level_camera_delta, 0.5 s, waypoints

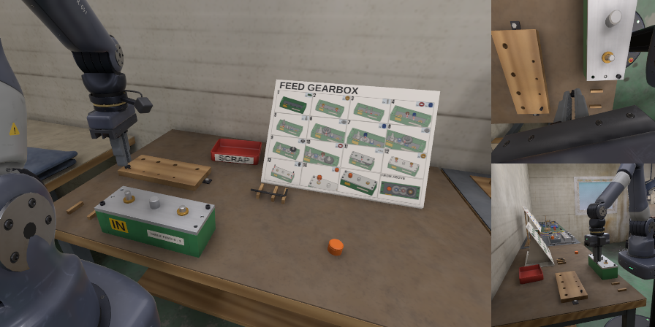R -277 274 512, 0 100 0, -3 0 -100, 9. Base. Camera 394, 1 48 88, 100 -2 0

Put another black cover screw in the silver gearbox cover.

R503498476500419500492 B500500500
